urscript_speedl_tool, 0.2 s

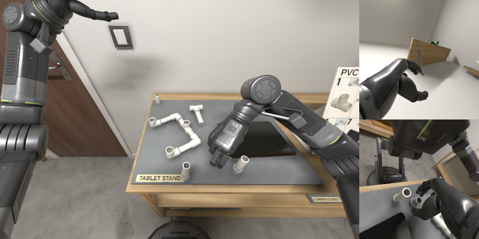R 138 359 187, 0 100 0, -71 0 -70, 40, tips 15 19 124, 24 74 125, 6 74 125, -10 40 66, -21 39 60. L -176 -3 440, 87 18 47, -34 89 29, 58, tips 15 -10 124, 23 -83 126, 6 -83 125, -10 -40 66, -21 -39 60. Base. Head 0 35. Camera 410, 0 71 71, 100 0 0

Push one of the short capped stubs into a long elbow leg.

speedl(in_tool([0.000, 0.000, 0.000, 0.00, 0.00, 0.00]), a=5) # right
rq_move(202) # right
set_thumb([0.000, 0.046, 0.000]) # right
set_index([0.000, -0.047, 0.000]) # right
set_middle([0.000, -0.048, 0.000]) # right
set_ring([0.000, 0.000, 0.000]) # right
set_little([0.000, 0.000, 0.000]) # right
speedl(in_tool([0.000, 0.000, 0.000, 0.00, 0.00, 0.00]), a=5) # left
rq_move(100) # left
set_thumb([0.000, 0.000, 0.000]) # left
set_index([0.000, 0.000, 0.000]) # left
set_middle([0.000, 0.000, 0.000]) # left
set_ring([0.000, 0.000, 0.000]) # left
set_little([0.000, 0.000, 0.000]) # left
set_base([0.000, 0.000, 0.00])
set_head([0.00, 0.00])
